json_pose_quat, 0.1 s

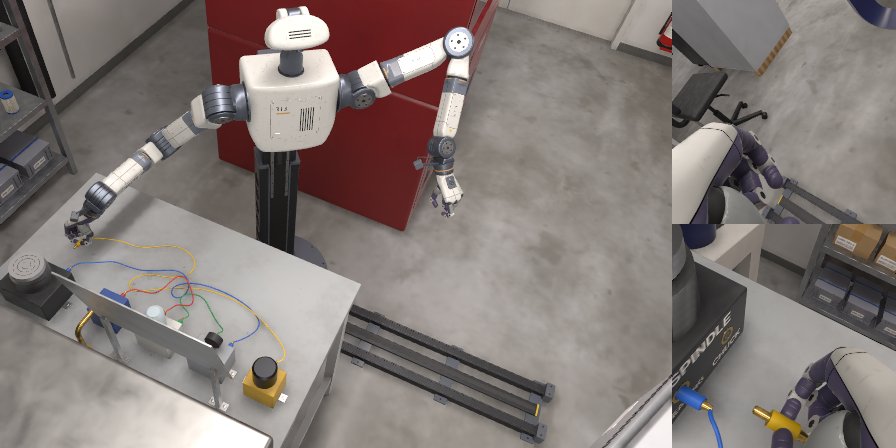R 204 -723 81, 37 -5 -93, -56 -81 -18, 0, tips 18 36 105, 18 57 108, 7 45 62, -11 43 56, -22 42 50. L 417 434 232, 3 -9 -100, -96 -27 0, 14, tips 18 -27 107, 17 -68 108, 7 -44 75, -10 -40 66, -22 -39 60. Base. Camera 1480 -372 1681, -58 24 -78, 27 96 9
{"right": {"position": [0.204, -0.723, 0.081], "rotation": [0.033, -0.932, 0.309, -0.188], "gripper": 0.000, "thumb": [0.018, 0.036, 0.105], "index": [0.018, 0.057, 0.108], "middle": [0.007, 0.045, 0.062], "ring": [-0.011, 0.043, 0.056], "little": [-0.022, 0.042, 0.050]}, "left": {"position": [0.417, 0.434, 0.232], "rotation": [0.027, 0.795, -0.605, 0.037], "gripper": 0.014, "thumb": [0.018, -0.027, 0.107], "index": [0.017, -0.068, 0.108], "middle": [0.007, -0.044, 0.075], "ring": [-0.010, -0.040, 0.066], "little": [-0.022, -0.039, 0.060]}, "base": [0.000, 0.000, 0.000]}

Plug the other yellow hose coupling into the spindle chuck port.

{"right": {"position": [0.171, -0.772, 0.063], "rotation": [0.023, -0.920, 0.341, -0.190], "thumb": [0.021, 0.059, 0.090], "index": [0.025, 0.033, 0.088], "middle": [0.007, 0.044, 0.063]}, "left": {"ring": [-0.010, -0.040, 0.065], "little": [-0.021, -0.039, 0.059]}}
